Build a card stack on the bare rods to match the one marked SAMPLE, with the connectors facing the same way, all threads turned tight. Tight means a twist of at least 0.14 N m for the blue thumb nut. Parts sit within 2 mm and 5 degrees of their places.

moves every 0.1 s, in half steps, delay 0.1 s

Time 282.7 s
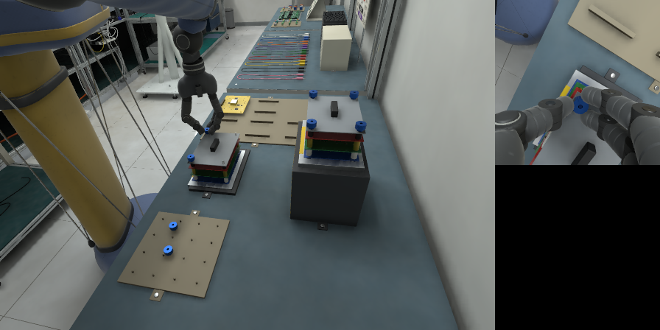C538 R455606438501600500599499512009t500483677i515514678m485515679e444491336

R499498503500512500500t500497500i500504500m500503500
Ri500502500
Rm500502500
R496496501500484500500i500501500
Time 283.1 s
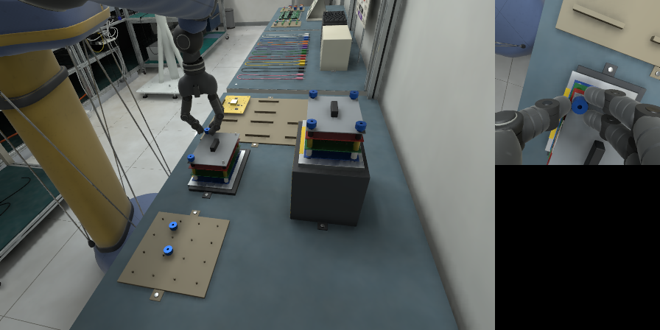C538 R455606438501600500600499506014t500480677i515517678m485518679e444491336

R498496501500448500500
R500496500500420500500e495490491
R500494500500408500500
R498494501500406500500
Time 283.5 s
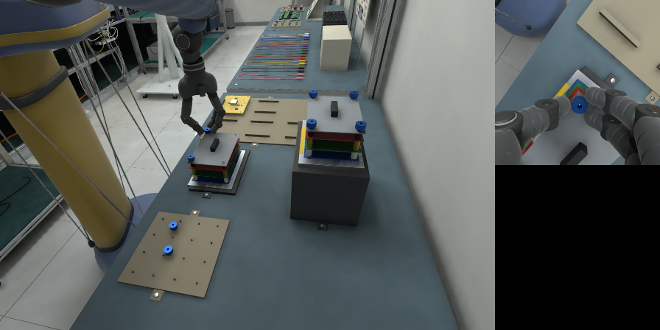C538 R456606438501600500583499555015t500480677i515518678m485519679e444490335

R497496499500408500500e494490494
R500498500500406500500
R501496502500406500500
R501496502500406500500e497492497
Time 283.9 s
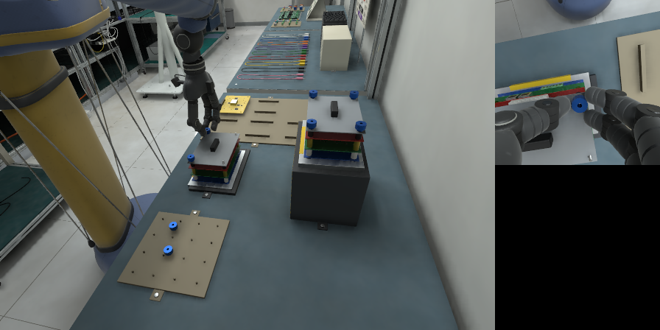C538 R456605437501600501527499596015t500480677i515518678m485519679e444489335

R501498502500408500500
R501498502499406498500
R499498503499408498500e499492498
R501498502498406501500
